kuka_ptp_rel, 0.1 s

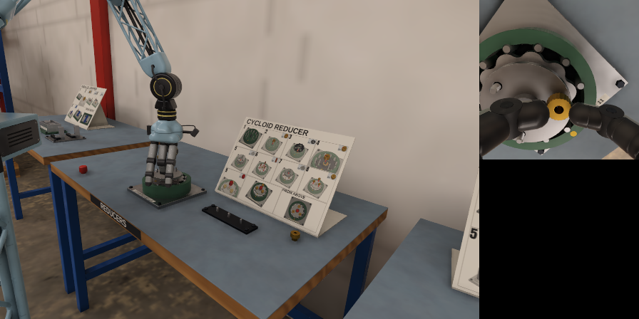R joints 23 40 -34 127 51 27 90, 379 -394 95, 0 0 -100, -99 12 0, 17, tips 0 -21 158, 30 100 174, 0 19 161, -30 101 174. Torso joints 570. Camera -582 -553 432, 95 -8 -29, -7 -100 5

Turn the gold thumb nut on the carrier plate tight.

PTP_REL {A1 -1.75, A2 1.04, A3 -2.25, A4 -0.10, A5 2.25, A6 1.41, A7 8.63}
GRIP(2.4)
